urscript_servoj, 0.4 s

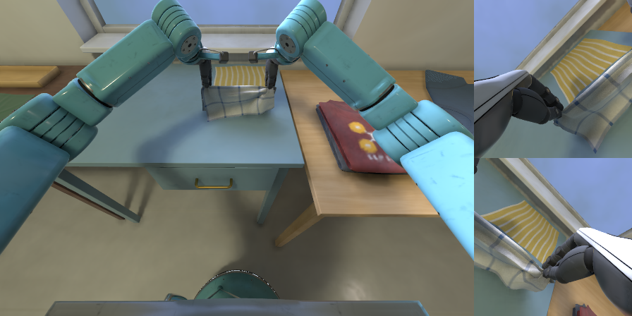R joints 89 18 -58 79 34 -83 48, 712 -104 913, 13 0 -99, 99 -1 13, 0, tips 14 40 125, 22 48 125, 2 47 125. L joints 92 18 -62 78 37 -81 49, 712 96 913, 13 0 -99, -99 1 -13, 0, tips 13 -44 124, 22 -51 126, 4 -50 125. Torso joints 167. Base. Head 0 54. Camera 206 0 1208, 58 0 -81, 0 -100 0
servoj([1.5587, 0.3079, -1.0049, 1.3738, 0.5966, -1.4553, 0.8303]) # right
rq_move(255) # right
set_thumb([0.014, 0.040, 0.125]) # right
set_index([0.022, 0.048, 0.125]) # right
set_middle([0.002, 0.047, 0.125]) # right
servoj([1.6043, 0.3115, -1.0830, 1.3577, 0.6480, -1.4159, 0.8614]) # left
rq_move(255) # left
set_thumb([0.013, -0.044, 0.124]) # left
set_index([0.022, -0.051, 0.126]) # left
set_middle([0.004, -0.050, 0.125]) # left
set_torso([0.167])
set_base([0.000, 0.000, 0.0000])
set_head([-0.0007, 0.9487])

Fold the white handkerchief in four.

servoj([1.4508, 0.4121, -1.0213, 1.6942, 0.5186, -1.5469, 0.9753]) # right
set_thumb([0.020, 0.073, 0.108]) # right
set_index([0.018, 0.028, 0.115]) # right
set_middle([0.006, 0.036, 0.119]) # right
servoj([1.5000, 0.4260, -1.0949, 1.6968, 0.5590, -1.5148, 1.0165]) # left
set_thumb([0.019, -0.073, 0.109]) # left
set_index([0.019, -0.031, 0.116]) # left
set_middle([0.005, -0.040, 0.120]) # left
set_head([0.0015, 0.9478])
